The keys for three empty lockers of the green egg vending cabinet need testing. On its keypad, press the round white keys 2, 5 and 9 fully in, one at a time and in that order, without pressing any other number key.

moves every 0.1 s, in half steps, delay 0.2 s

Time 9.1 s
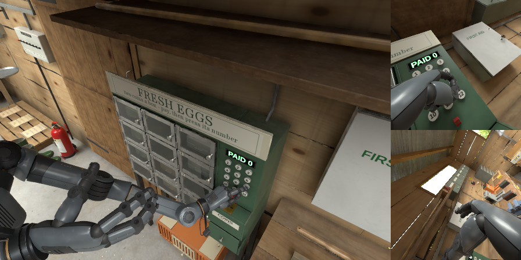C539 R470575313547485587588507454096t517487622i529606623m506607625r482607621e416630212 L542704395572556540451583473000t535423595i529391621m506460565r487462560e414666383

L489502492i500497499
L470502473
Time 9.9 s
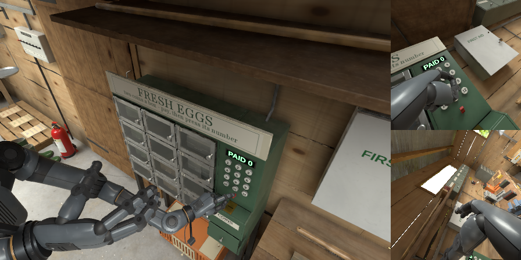C539 R470575314547485587588507454096t517487622i529606623m506607625r482607621e417630212 L525704386571558540450582471000t535423595i530390620m506460565r487462560e398679396

L467502485
L489500497
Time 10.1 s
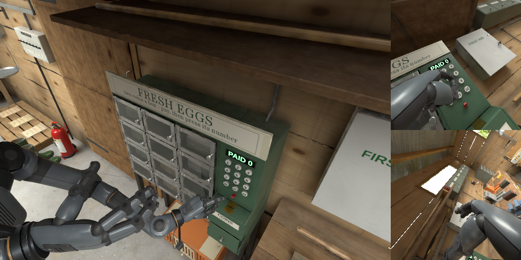C539 R469575314547485587588507454096t517487622i529606623m506607625r482607621e416630212 L516704382571558540450582471000t535423595i530390620m506460565r487462560e392683398

hold
hold
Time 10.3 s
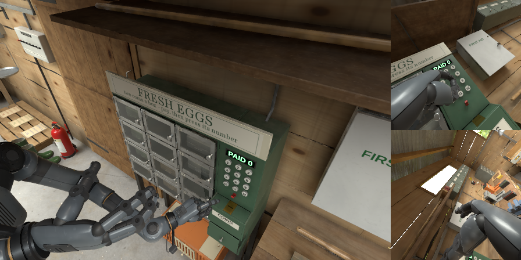C539 R470575314547485587588507453096t517487622i529606623m506607625r482607621e416630212 L512704380571558540450582471000t535423595i530390620m506460565r487462560e389685399

L500500500
hold
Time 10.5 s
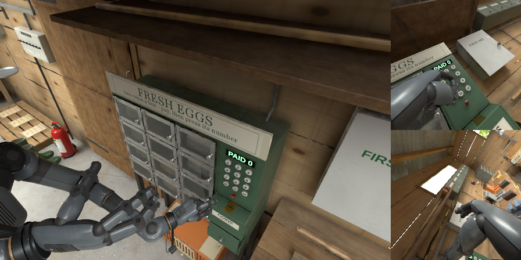C539 R470575314547485587588507453096t517487622i529606623m506607625r482607621e416630212 L511704380571558540450582472000t535423595i530390620m506460565r487462560e388685399

hold
hold
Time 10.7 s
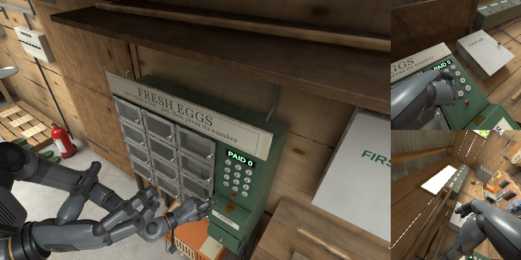C539 R470575314547485587588507453096t517487622i529606623m506607625r482607621e416630212 L511704380571558540450582472000t535423595i530390620m506460565r487462560e388685399

hold
hold
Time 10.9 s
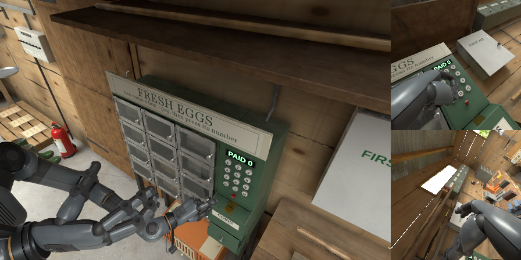C539 R470575314547485587588507453096t517487622i529606623m506607625r482607621e416630212 L511704380571557540450582472000t535423595i530390620m506460565r487462560e388685399

hold
hold
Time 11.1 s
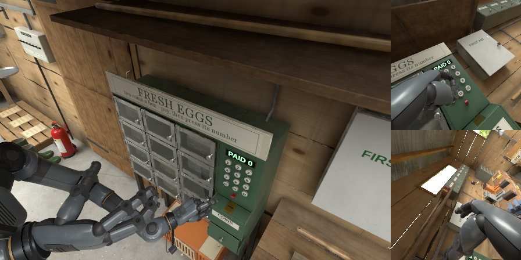C539 R470575314547485587588507453096t517487622i529606623m506607625r482607621e416630212 L512704380571558540450582472000t535423595i530390620m506460565r487462560e388685399

done
